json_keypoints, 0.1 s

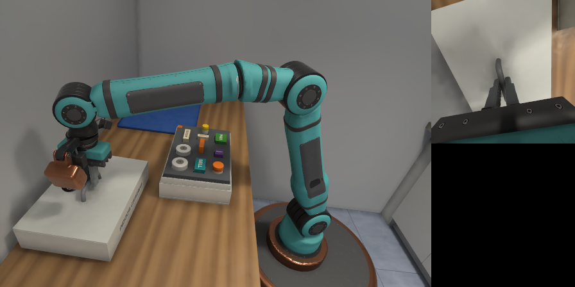R 731 399 920, 0 0 -100, -98 -17 0, 11. Base. Camera 322 850 1442, 16 -82 -55, -96 -26 12
{"arm": {"points": [730.6, 398.8, 1040.5, 745.9, 401.6, 920.5, 715.3, 396.2, 920.5]}, "base": [0.0, 0.0, 0.000]}

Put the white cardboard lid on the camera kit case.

{"arm": {"points": [730.6, 399.6, 1054.7, 740.5, 401.5, 934.7, 720.8, 398.0, 934.7]}}
